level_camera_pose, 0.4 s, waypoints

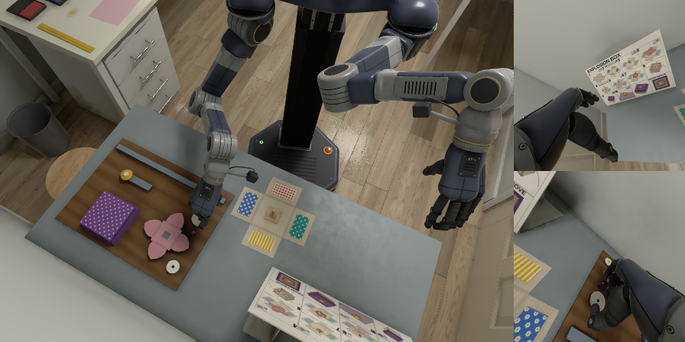R -126 942 312, -5 100 -4, -42 -5 -91, 32, tips 16 14 108, 15 79 110, 6 43 74, -10 40 66, -21 39 59. L 363 639 251, 0 100 0, 14 0 99, 96, tips 15 12 123, 21 -106 124, 4 -106 125, -13 -107 122, -28 -104 102. Base. Camera 1020, 1 90 44, 100 -1 0
R469736328495600496458495409032t500500500i500500500m500500500r500500500l500500500 L591660313500600500514500599096t500500500i500500500m500500500r500500500l500500500 B500500500

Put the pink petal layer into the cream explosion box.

R430737323498600498454497411032t500501500
